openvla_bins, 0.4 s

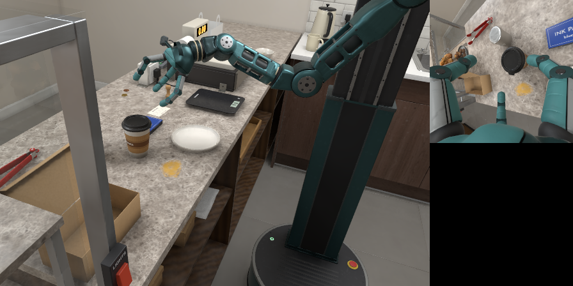R -182 -159 982, -71 69 16, 62 50 60, 101, tips 0 -58 152, 51 30 152, -51 30 152. Camera 629, 7 -84 -54

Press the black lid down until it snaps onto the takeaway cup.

133 125 128 128 128 128 173 128 128 128 128 128 128 128 128 128
